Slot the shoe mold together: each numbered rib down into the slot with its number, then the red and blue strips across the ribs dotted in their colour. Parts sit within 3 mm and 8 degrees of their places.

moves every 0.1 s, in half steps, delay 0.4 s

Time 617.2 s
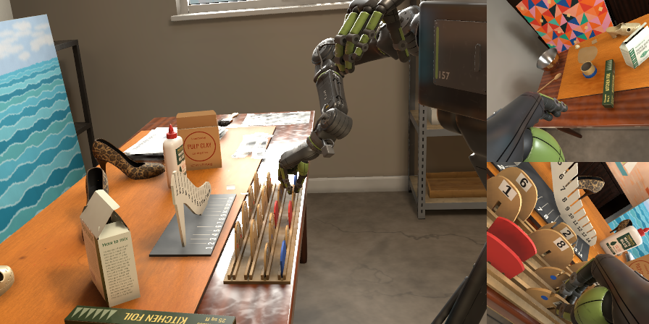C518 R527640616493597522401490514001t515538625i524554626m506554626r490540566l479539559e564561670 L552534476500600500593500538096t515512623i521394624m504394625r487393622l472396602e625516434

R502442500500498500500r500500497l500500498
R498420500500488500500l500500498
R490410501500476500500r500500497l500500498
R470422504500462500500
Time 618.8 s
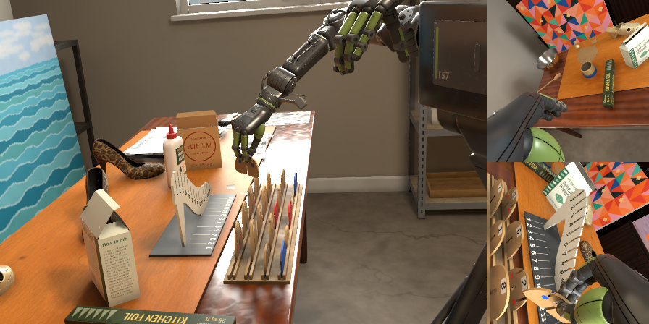C518 R496615619479597511426492434000t515540625i524554626m506555625r490542556l478541551e575541679 L552534476500600500593500537096t515512623i521394624m504394625r487393622l472396602e625516434

R442496505502458502500
R436496506502454502500
R432498507500450502500e427544435
R446506505500458502500
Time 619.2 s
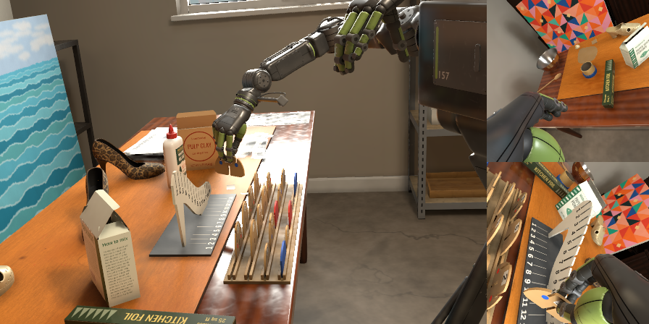C518 R484615621477597505446492416000t515540625i524554626m506555625r490543556l478542551e569546676 L552534476500600500593500538096t515512623i521394624m504394625r487393622l472396602e625516434

R464514505502472502500
R486514504502486500500
R498502502
hold
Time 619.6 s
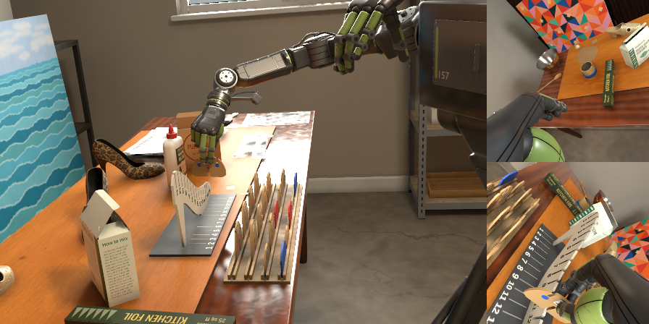C518 R470615622477597497477491403000t515540625i524554626m506555625r490543556l478542551e557556666 L552534476500600499593500538096t515512623i521394624m504394625r487393622l472396602e625516434

hold
R501502506502504498500
R500510512503506496500
R501520508
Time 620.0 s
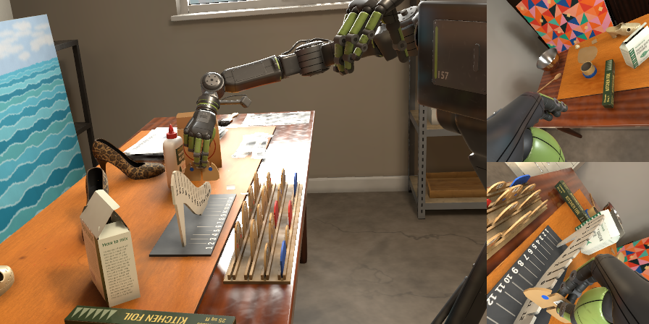C518 R466618623477597495487492401000t515540625i524554626m506555625r490543556l478542551e550559658 L552534476500600500593500538096t515512623i521394624m504394625r487393622l472396602e625516434

R502530502
R504536499
R504536499
R504530499
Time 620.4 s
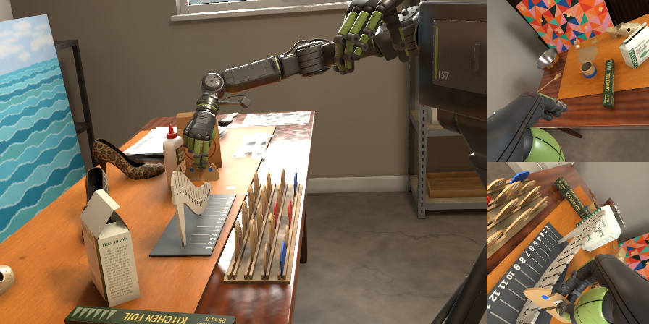C518 R466619624479598497484494402000t515540625i524554626m506555625r490543556l478542551e550559658 L552534476500600500593500538096t515512623i521394624m504394625r487393622l472396602e625516434

R504524499
R502520500
R502516500
R504510501
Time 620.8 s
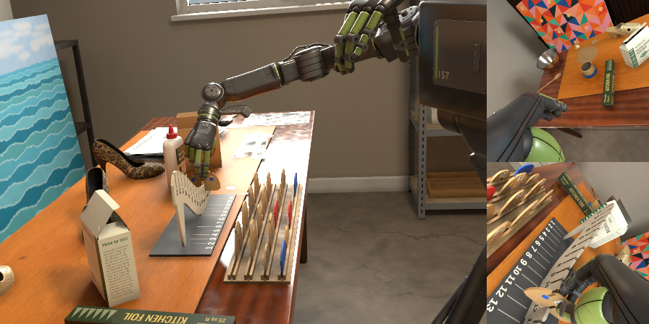C518 R466627624479598497484493402000t515540625i524554626m506555625r490543556l478542551e549563656 L553534476500600500593500538096t515512623i521394624m504394625r487393622l472396602e625516434

hold
Ri498493497m500495498
hold
Rt501509497i498494498m500496499
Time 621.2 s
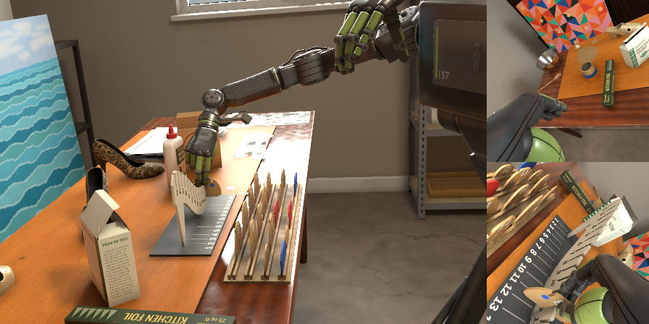C518 R466631624479598497484494402000t515540625i524554626m506555625r490543556l478542551e548565654 L552534476500600500593500538096t515512623i521394624m504394625r487393622l472396602e625516434

Rt500503499i500498499m500499499
Rt500499500i500501500m500501500
R502500500t500497500i500503500m500503500
Rt500495500i500505500m500505500
Rt500493500i500506500m500506500r500498504l500499502
Rt500495500i500504500m500503500r500499504l501498505
Ri500501500r500498507l500499504
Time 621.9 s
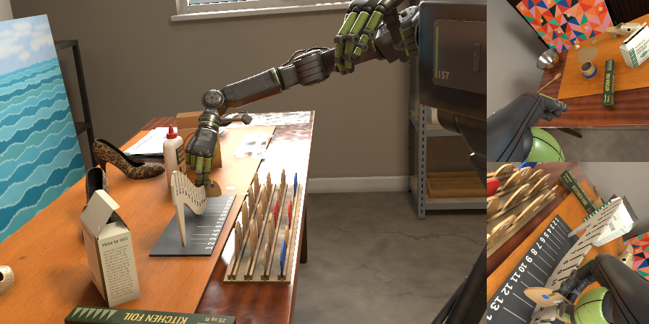C518 R466631624479598497484494402002t515539625i524556626m506557625r490543556l478542551e548565654 L552534476500600500593500538096t515512623i521394624m504394625r487393622l472396602e625516434

R504492499m500499500
R504476499504498499500r500500503l500500502
R502460500508496499500r500500502
R501464508508494499500r500500502
